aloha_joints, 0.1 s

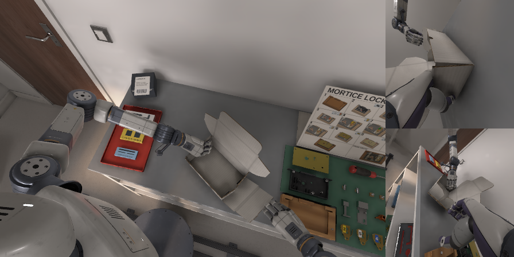R joints -1 49 7 102 99 -79 -80, 449 -326 104, 25 24 -94, 13 95 28, 61, tips 15 8 125, 21 84 125, 4 84 125, -13 83 122, -27 83 111. L joints 56 45 -92 106 33 -21 -27, 526 61 28, 68 -9 -73, 13 99 -1, 4, tips 16 -40 122, 20 -59 124, 4 -60 125, -12 -60 121, -27 -59 109. Torso joints 778. Base. Camera 246 -159 946, 31 31 -90, 65 -76 -4
[0.975, 0.782, -1.600, 1.843, 0.580, -0.358, -0.463, 0.04, 0.016, -0.040, 0.122, 0.020, -0.059, 0.124, 0.004, -0.060, 0.125, -0.012, -0.060, 0.121, -0.027, -0.059, 0.109, -0.010, 0.852, 0.122, 1.772, 1.731, -1.371, -1.404, 0.63, 0.015, 0.008, 0.125, 0.021, 0.084, 0.125, 0.004, 0.084, 0.125, -0.013, 0.083, 0.122, -0.027, 0.083, 0.111, 0.778, 0.000, 0.000, 0.000]

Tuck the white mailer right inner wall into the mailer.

[0.927, 0.782, -1.570, 1.828, 0.518, -0.339, -0.458, 0.00, 0.021, -0.066, 0.108, 0.020, -0.046, 0.119, 0.004, -0.052, 0.122, -0.011, -0.055, 0.119, -0.027, -0.058, 0.109, 0.007, 0.783, 0.099, 1.711, 1.760, -1.364, -1.494, 0.56, 0.015, 0.012, 0.125, 0.021, 0.081, 0.125, 0.004, 0.081, 0.125, -0.013, 0.081, 0.122, -0.028, 0.086, 0.109, 0.777, 0.000, 0.000, 0.000]
